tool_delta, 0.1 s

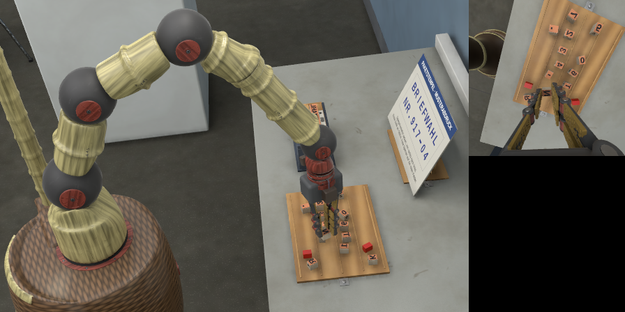R 59 1304 1231, 0 100 0, 90 0 43, 21. Camera 1385, -8 64 76, 99 13 0

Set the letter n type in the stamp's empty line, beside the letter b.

R544518473501500505492
